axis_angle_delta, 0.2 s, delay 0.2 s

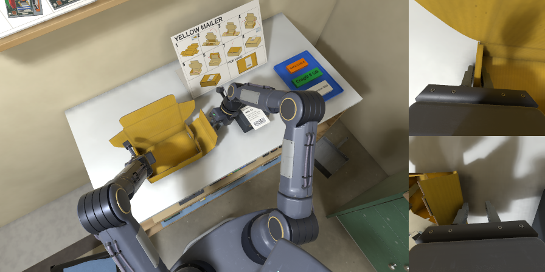R 532 -226 47, 3 48 -88, -4 -88 -48, 40. L 579 107 24, 50 0 -87, -2 -100 -1, 18. Base. Camera 119 29 1078, 36 -18 -92, -52 -86 -3

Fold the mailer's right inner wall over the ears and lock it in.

right position: 0.3 4.9 3.9; rotation: 0.91 0.12 0.40 0.1; gripper: 4.0
left position: 0.4 -0.1 -0.9; rotation: 0.65 -0.74 -0.18 1.7
base: 0.0 0.0 0.0
